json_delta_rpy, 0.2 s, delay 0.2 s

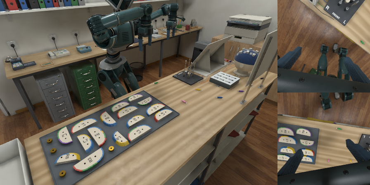R 371 -190 325, 0 0 -100, 0 100 0, 110. L 398 204 301, 0 0 -100, 0 -100 0, 110. Base. Camera 841 -1082 642, -42 71 -56, 87 50 -2

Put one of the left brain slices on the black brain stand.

{"base": {"forward": 21.7, "left": 0.6, "turn_left": 4.1}}
